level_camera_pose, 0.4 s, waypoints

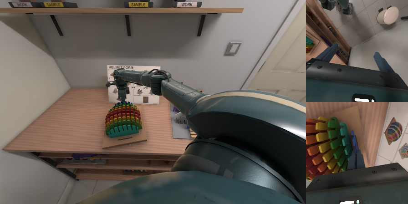R -207 484 565, -9 100 -2, -21 1 98, 3. L -404 127 -147, -1 100 0, -71 0 -71, 110. Base. Head -45 41. Camera 585, 0 65 76, 100 0 0
R448621391491600498479501598003 L399532213499600500429500429110 B500500500 E500500

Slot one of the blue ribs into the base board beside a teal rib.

R447624391499600499479500598000 L399532213500600500429500429110 E501500
